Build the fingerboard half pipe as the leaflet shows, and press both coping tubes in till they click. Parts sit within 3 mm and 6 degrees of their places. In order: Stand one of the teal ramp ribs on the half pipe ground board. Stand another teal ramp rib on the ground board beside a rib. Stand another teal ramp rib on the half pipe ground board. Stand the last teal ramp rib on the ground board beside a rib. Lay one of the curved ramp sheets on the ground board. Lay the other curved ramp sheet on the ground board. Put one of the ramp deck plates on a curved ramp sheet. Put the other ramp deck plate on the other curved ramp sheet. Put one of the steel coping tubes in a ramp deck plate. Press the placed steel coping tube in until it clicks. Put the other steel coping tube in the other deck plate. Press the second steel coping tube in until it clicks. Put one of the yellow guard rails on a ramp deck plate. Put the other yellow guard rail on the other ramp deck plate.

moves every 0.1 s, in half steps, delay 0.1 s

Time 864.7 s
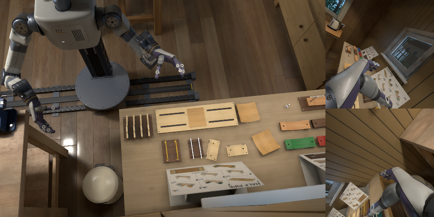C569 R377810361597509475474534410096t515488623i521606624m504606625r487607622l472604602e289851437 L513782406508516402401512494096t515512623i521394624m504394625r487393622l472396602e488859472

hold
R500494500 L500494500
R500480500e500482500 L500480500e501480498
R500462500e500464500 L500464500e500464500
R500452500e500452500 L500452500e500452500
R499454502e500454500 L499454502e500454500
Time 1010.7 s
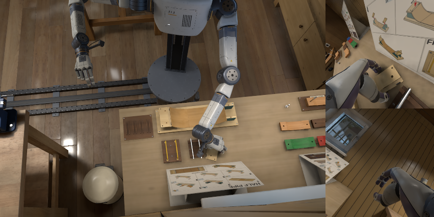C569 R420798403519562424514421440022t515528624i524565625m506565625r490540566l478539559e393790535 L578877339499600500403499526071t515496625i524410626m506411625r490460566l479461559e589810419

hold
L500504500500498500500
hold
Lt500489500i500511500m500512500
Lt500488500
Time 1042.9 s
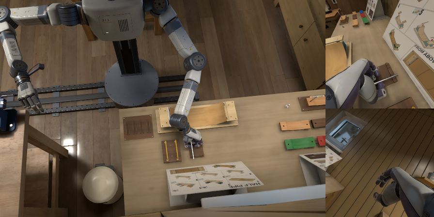C569 R364798370537562431529421445022t515528624i524565625m506565625r490540566l478539559e305790490 L548874342491588453402484489009t518470606i518436608m506457574r490459566l479461560e548815441

L501524493
L501520493
L502512494
L500508497
L498504499
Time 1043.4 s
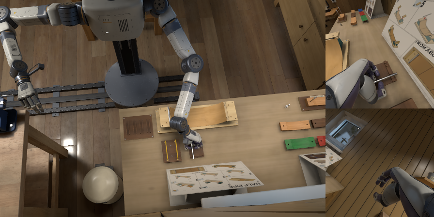C569 R364798370537562431529421445022t515528624i524565625m506565625r490540566l478539559e305790490 L548879340491588453402484490009t518470606i518436608m506457574r490459566l479461560e545817439

hold
hold
Lt500495500i501505500
hold
Li501505500
Li501505500
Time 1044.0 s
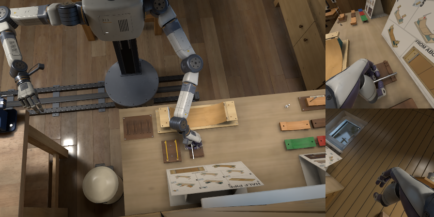C569 R364798370537562431529421445022t515528624i524565625m506565625r490540566l478539559e305790490 L548879340491588453402484490004t518467606i518439608m506457574r490459566l479461560e545817439

Li500505500
Lt500499500i500505500
Lt500498500i500505499
Lt500497500i500501499
Lt500499500
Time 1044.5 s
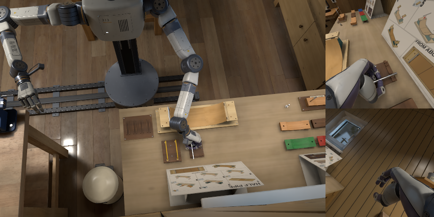C569 R364798370537562431529421445022t515528624i524565625m506565625r490540566l478539559e305790490 L548879340491588453402484490000t518464607i519445608m506457574r490459566l479461560e545817439

Lt500499499i501503499l500500499
Lt500498498i501505498m500500497r500500497l500500497
Ll501500497
Lt500497499i500505498m501500497
Lm501500497r500500497l501499497
Lm500500497
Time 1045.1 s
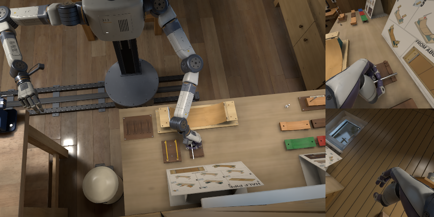C569 R364798370537562431529421445022t515528624i524565625m506565625r490540566l478539559e305790490 L548879340491588453402484489000t518464606i519446608m506457570r490460563l479461557e545817439

Li501504498m500500497r500500497
L498500499t501497498m500500497r499500497l500500498
L498496499
L502486501
L505476504m500499499r500499499l500499499
